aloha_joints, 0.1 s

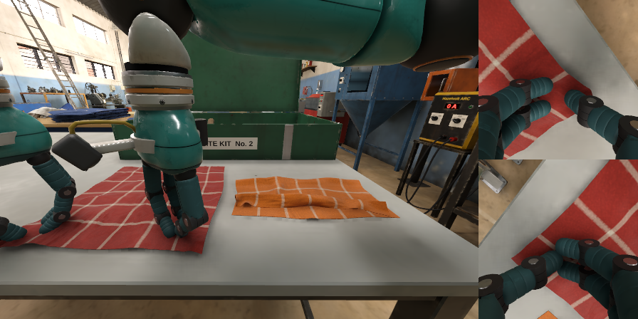R joints 106 25 -75 108 79 -91 60, 364 76 16, 1 1 -100, 71 71 2, 0, tips 0 -5 141, 12 6 143, -12 6 143. L joints 94 92 -78 137 -97 73 -155, 365 268 17, 1 1 -100, -72 70 0, 11, tips 0 14 145, 12 -13 146, -12 -14 146. Torso joints 369. Base. Head 0 20. Camera 186 0 172, 94 0 -34, 0 -100 0
[1.641, 1.603, -1.370, 2.398, -1.689, 1.276, -2.697, 0.08, 0.000, 0.014, 0.145, 0.012, -0.013, 0.146, -0.012, -0.014, 0.146, 1.850, 0.437, -1.306, 1.878, 1.373, -1.586, 1.043, 0.00, 0.000, -0.005, 0.141, 0.012, 0.006, 0.143, -0.012, 0.006, 0.143, 0.369, 0.000, 0.000, 0.000, 0.000, 0.348]

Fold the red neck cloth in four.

[1.640, 1.602, -1.370, 2.398, -1.691, 1.275, -2.697, 0.11, 0.000, 0.015, 0.145, 0.012, -0.015, 0.147, -0.012, -0.015, 0.147, 1.849, 0.438, -1.306, 1.879, 1.373, -1.586, 1.043, 0.09, 0.000, -0.015, 0.145, 0.012, 0.014, 0.146, -0.012, 0.014, 0.146, 0.369, 0.000, 0.000, 0.000, 0.002, 0.349]
